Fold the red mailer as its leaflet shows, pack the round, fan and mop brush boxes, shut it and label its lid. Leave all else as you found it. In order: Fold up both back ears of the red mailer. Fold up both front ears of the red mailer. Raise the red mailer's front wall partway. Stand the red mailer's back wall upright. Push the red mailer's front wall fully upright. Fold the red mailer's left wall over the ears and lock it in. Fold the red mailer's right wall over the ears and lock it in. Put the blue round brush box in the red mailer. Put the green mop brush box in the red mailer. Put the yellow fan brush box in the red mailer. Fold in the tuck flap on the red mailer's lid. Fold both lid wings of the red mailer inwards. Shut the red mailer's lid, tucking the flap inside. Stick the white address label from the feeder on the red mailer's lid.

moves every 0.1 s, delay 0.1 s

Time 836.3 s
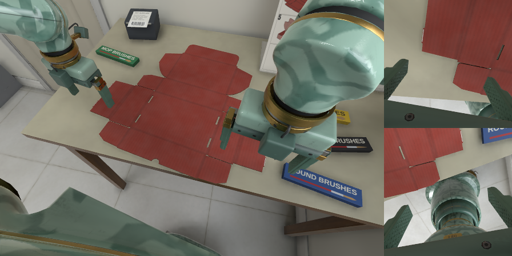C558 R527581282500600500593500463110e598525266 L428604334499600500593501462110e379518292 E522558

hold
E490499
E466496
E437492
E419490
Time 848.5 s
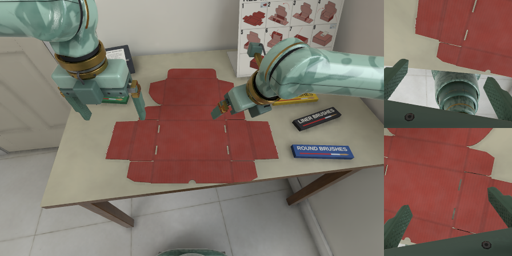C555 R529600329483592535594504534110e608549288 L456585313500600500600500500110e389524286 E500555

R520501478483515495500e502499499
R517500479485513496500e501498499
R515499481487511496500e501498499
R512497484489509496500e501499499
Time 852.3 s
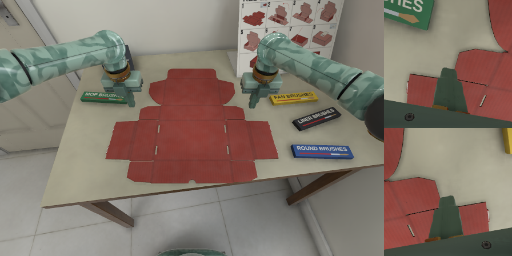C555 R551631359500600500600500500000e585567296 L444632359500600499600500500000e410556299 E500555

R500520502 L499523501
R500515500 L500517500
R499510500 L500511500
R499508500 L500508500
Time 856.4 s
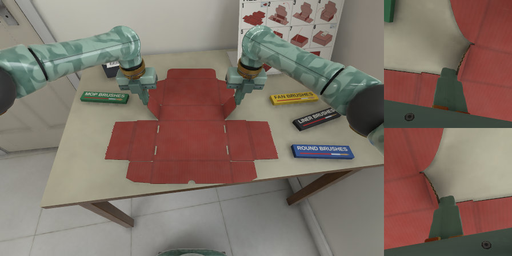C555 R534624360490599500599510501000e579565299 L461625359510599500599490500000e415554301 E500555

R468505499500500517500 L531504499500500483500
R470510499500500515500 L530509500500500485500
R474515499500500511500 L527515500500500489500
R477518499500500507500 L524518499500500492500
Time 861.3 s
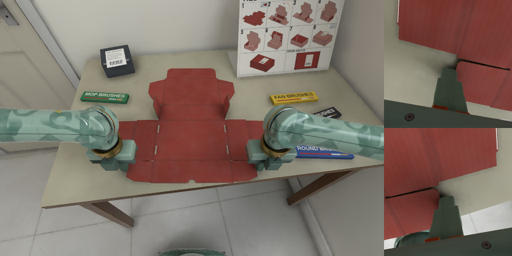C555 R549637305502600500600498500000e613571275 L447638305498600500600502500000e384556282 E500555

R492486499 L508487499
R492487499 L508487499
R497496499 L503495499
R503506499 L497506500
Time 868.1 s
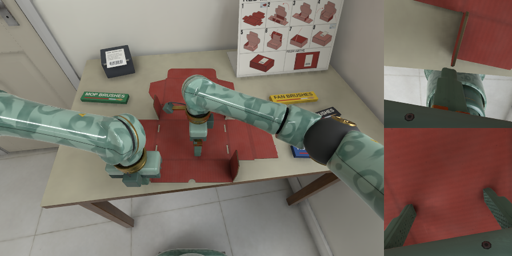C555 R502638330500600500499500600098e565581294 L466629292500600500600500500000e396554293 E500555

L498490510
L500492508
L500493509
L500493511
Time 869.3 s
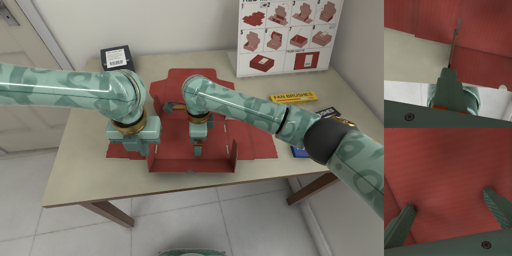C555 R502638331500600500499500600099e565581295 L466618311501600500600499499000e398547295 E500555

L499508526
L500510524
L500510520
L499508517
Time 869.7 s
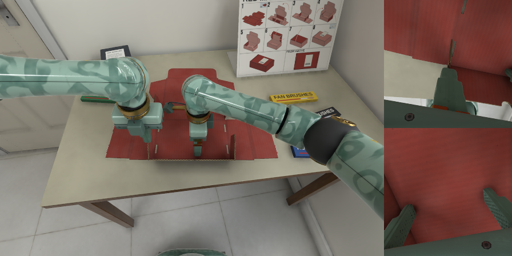C555 R502638330500600500499500600099e565581294 L466620321500600500600500499000e400548296 E500555

L496496519502500500500
L493484526504500500500
L488488539506500500500
L485501550508500500500
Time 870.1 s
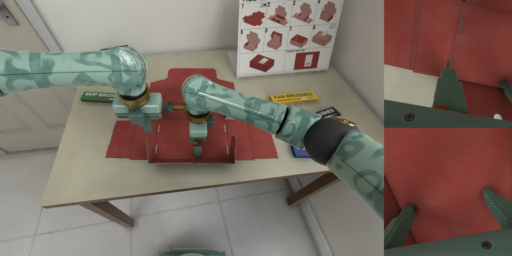C555 R502638330500600500499500600099e565581294 L464616330500600503600500499000e401547297 E500555

L486510557509500500500
L489513558510500500500
L494514558510500500500
L499515557510500500500
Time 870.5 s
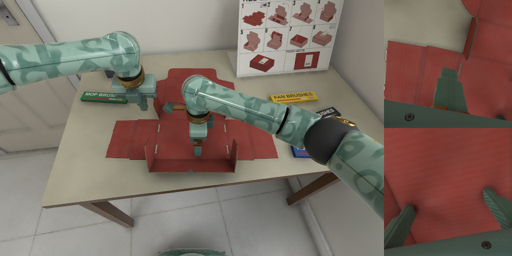C555 R502638330500600500499500600099e565581294 L458620353500599515600500499000e407552299 E500555

L508516553509500500500
L515514545508500500500
L520509523506500500500
L519504502
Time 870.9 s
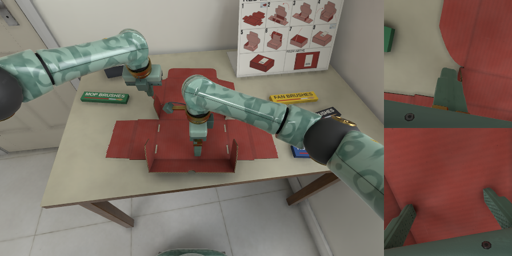C555 R502638330500600500499500600099e565581294 L462626373500597526600500499000e421557302 E500555

L512499493e499495501
L504495493e494493500
L501494495
L501495496
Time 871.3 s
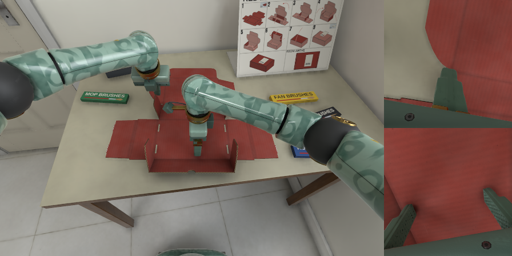C555 R502638330500600500499500600099e565581294 L466625371500596528600500499000e420555303 E500555

L500496495499500499500
L499495493
L500494489498500500500
L500493486
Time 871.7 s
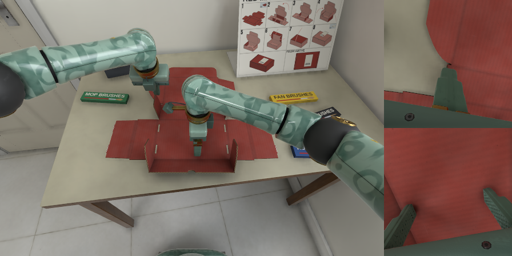C555 R502638330500600500499500600099e565581294 L466622368501596528600499499000e417554302 E500555

L500493481497500500500
L499493476497500500500
L499496472496500500500
L499499471496500500500
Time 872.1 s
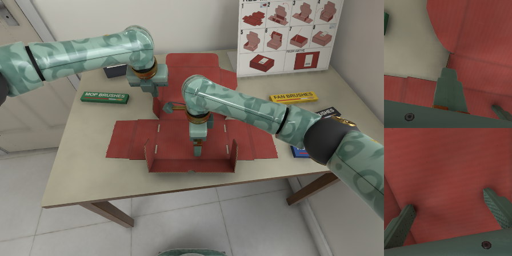C555 R502638330500600500499500600099e565581294 L466618360501597525600500499000e411551301 E500555

L499503470496500500500
L499507471496500501500
L500510472496500501500
L500512474496500500500
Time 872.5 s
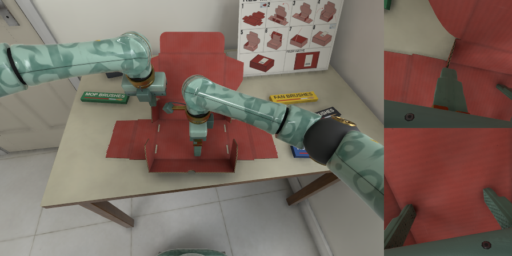C555 R502638330500600500499500600099e565581294 L466618349500598522600500499000e406550299 E500555

L499513479
L499511485497500500500
L500509490
L500508493498500500500
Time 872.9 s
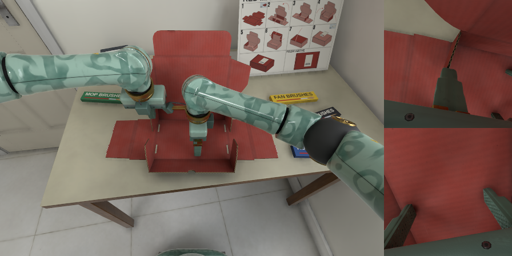C555 R502638330500600500499500600099e565581294 L466621341500598519600500499000e404551298 E500555

L500510494
L500513495
L499512497
hold
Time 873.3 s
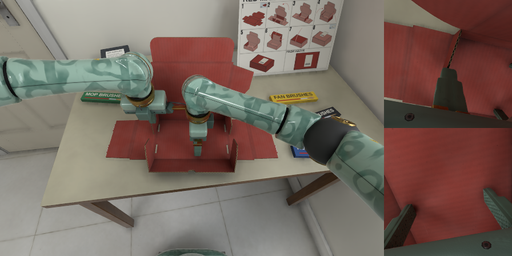C555 R502638331500600500499500600099e565581295 L467624338501598518600500499000e403553298 E500555

hold
hold
R502491499
R503473498500500500497
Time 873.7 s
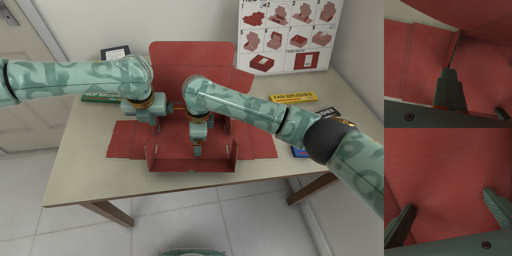C555 R502638330500600500499500600099e566581295 L467624338501598518600500499000e403553297 E500555

R505454495
R509448489500501500496
R517452482
R525461475499500499497
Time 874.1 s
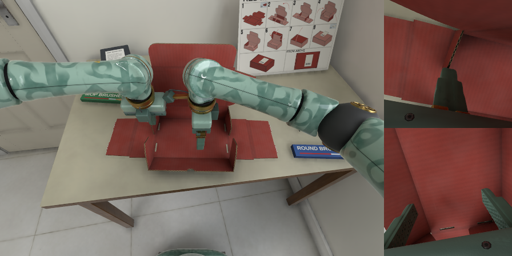C555 R505620327500600501500499600094e574570299 L466624338501598518600500499000e403553297 E500555

R535474470e541484495
R542489470499501500500e545494486
R543506476e544505479
R538518485499500500495
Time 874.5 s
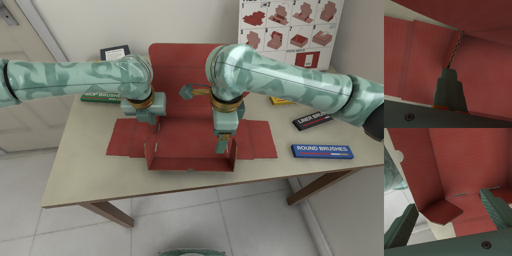C555 R520611315499600501500499600091e592567293 L466624338501598518600500499000e403553297 E500555

R523523496
R510520505499500499500
R502510510
R500500512500500500495
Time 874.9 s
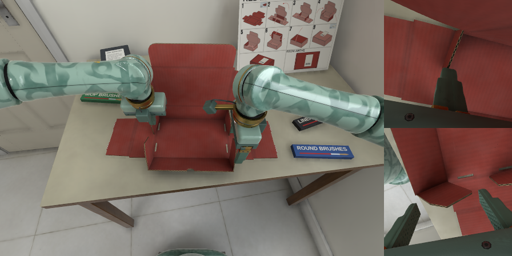C555 R529619314500600500500500600086e596571289 L466624338501598518600500499000e403553297 E500555

R500495514500500500500
R500495516500500500495
R500498518
R500501519500500500495
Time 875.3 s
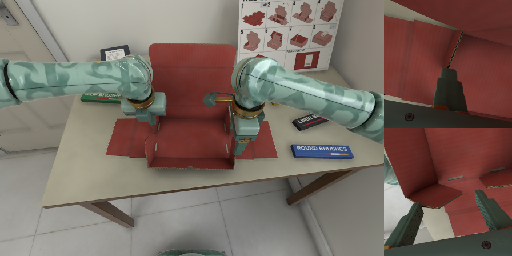C555 R529618320500600500500500600076e595570291 L466624338501598518600500499000e403553297 E500555

R500503519
R500506519501501500494
R500508517
R500510514501500500496
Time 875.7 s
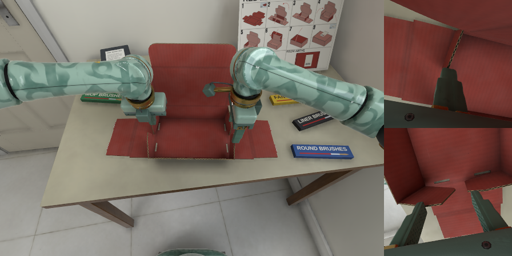C555 R529618328500600499500501600065e591570292 L466624338501598518600500499000e403553297 E500555

R500511512
R501511509
R500510504e496510497
R500510500
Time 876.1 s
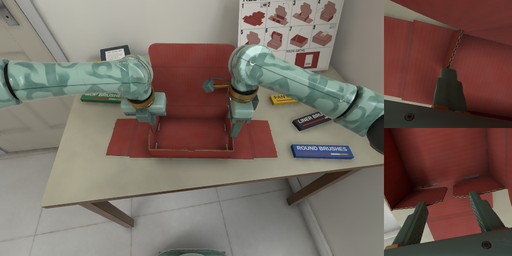C555 R529620333499600499500501600061e589572293 L466624338501598518600500499000e403553297 E500555

R500511498
R500512497
hold
hold
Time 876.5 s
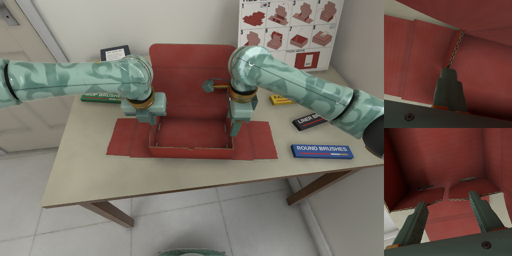C555 R529622333499600500500500600060e589573292 L467624338501598518600499499000e403553297 E500555

L492492503
L481482505498500500500
R501509496500500499500 L465489506496501500500
L453505504494501500500
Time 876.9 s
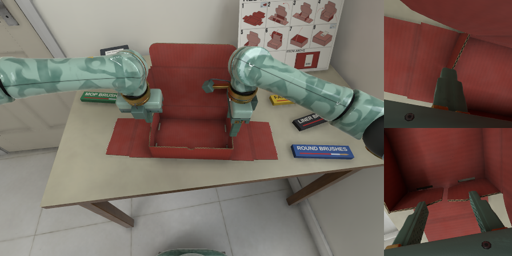C555 R529621333499600500500500600060e589573292 L461620339501599516600499499000e398550294 E500555

L446516502494501500500
L446518501494501500500
L446519501494501501500
R500509496500500500503 L450521502494501501500
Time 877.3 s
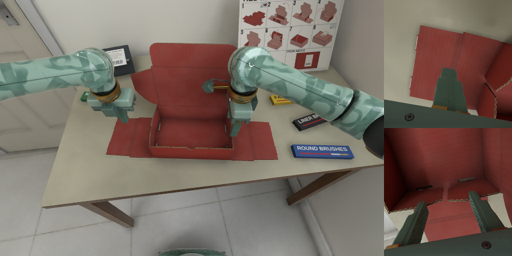C555 R529621333500600500500500600060e589573292 L438626340501600507600499497000e387553286 E500555

L465525501495501501500
R501510496499500500506 L480527500496500500500
L492521500e503507501
R501511496499500499504 L499513500
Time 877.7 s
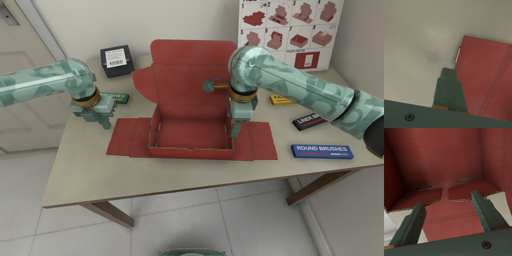C555 R529621333499600501500499600067e589573292 L425637340501600500600499497000e386557284 E500555

L502508501
L502508500
L504505500
L506503500
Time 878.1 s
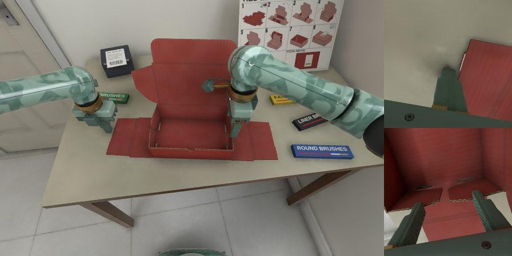C555 R529621334500600500501500600069e589572293 L425640340500600500600500497000e387558285 E500555

L509503500
L511503500
L510503500
hold
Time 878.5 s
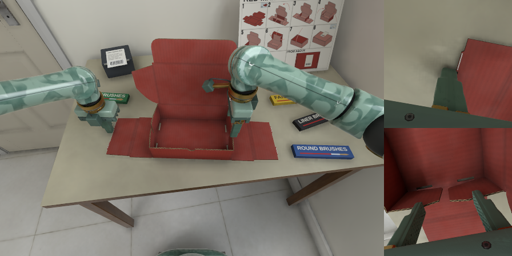C555 R529621334500600500501500600069e589572293 L426640340499600500600501497000e388558286 E500555

hold
L505501500
L504498500
L503495500
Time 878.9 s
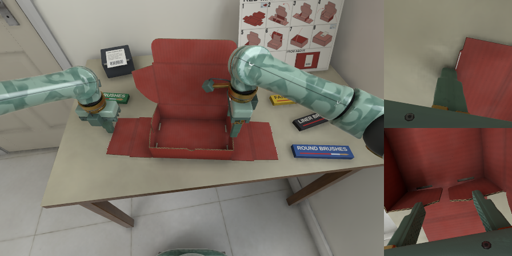C555 R529621333500600500500500600069e589572293 L427640340499600500600501497000e388558285 E500555

L503491500
L504489500
L504488500
L505485500
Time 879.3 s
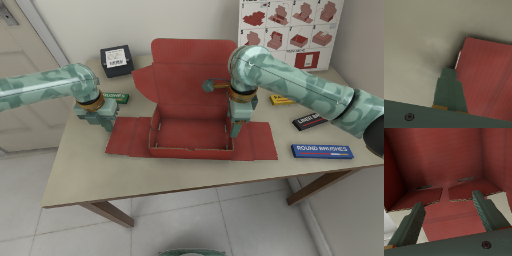C555 R529621333500600500500500600069e589572293 L427637340500600500600500497000e387556285 E500555

L507483500
L510483500
L513484500
L517485499
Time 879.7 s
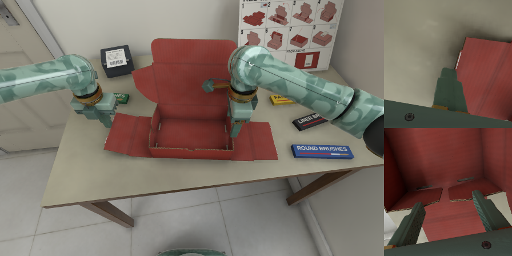C555 R529621333500600500500500600069e589572293 L429630340500600500600500497000e387553285 E500555

L519488499
L522492499
L524495499500501499510
L526499499500501499507
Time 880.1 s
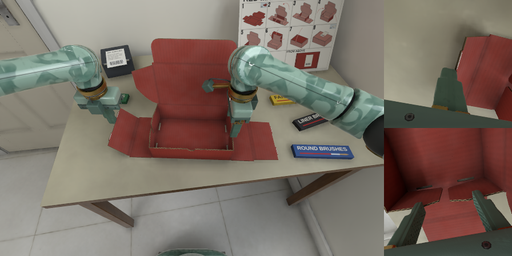C555 R529621334500600500500500600069e589572293 L436625340500600500600500497000e390551288 E500555

L523498499500500499518
L518491499502500497500
L514485499505500494525
L512484499508499491500
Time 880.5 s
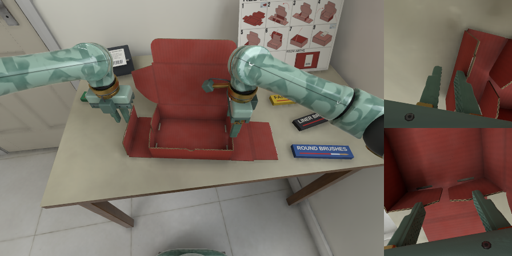C555 R529621333500600500500500600069e589572293 L444622339503600503600497496034e390550289 E500555

L514486499509499490521
L517491499510499490500
L522495499512498490511
L524499499514497491500
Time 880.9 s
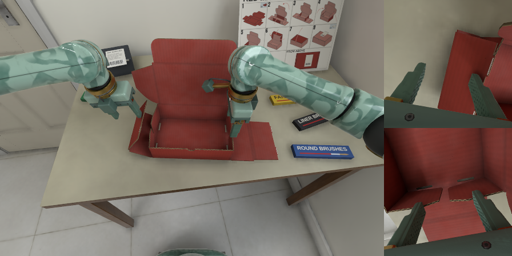C555 R529621333500600500500500600069e589572293 L450617339516597517599484497074e385552285 E500555

L528502499515497492504
L532504499515497495500
L534505498515497498497
L527508498515497501500e515513509
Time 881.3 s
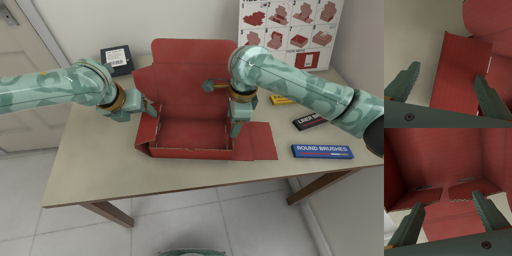C555 R529621333500600500500500600069e589572293 L463618338524589539597476497078e387558285 E500555

L518510499514497504492e515514508
L514510499509498506500
L512511499503500508487
L508511501500500509500
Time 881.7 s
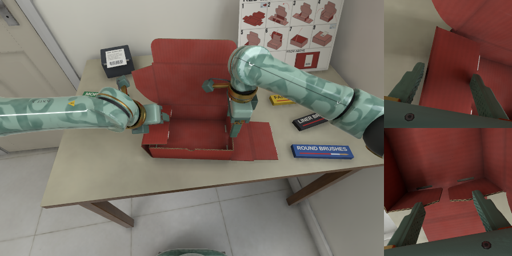C555 R529621333500600500500500600069e589572293 L471622338517582555598482497055e394563289 E500555

L504510501500500508500
L501505501
L500502500
hold
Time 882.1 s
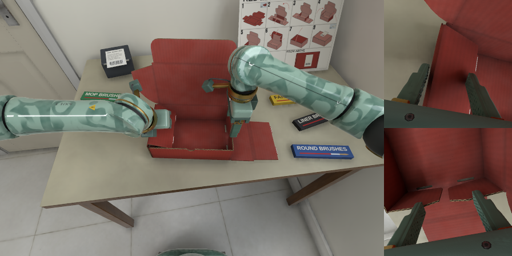C555 R529621333500600500500500600069e589572293 L472624338510583555599491496054e398564291 E500555

hold
hold
L500506500499500503497
L499511500500500507500
L498514501500500509493
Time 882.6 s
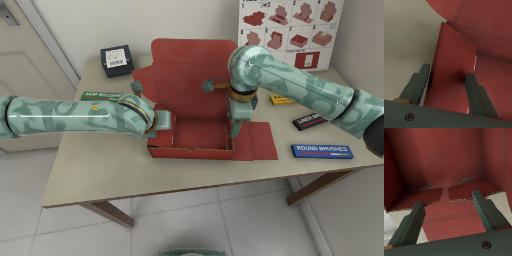C555 R529621333500600500500500600069e589572293 L472627337506584555600495496051e400564292 E500555

L496513501500500509485
L494511501500500506500
L494511501500500503490
L493508501500500501489
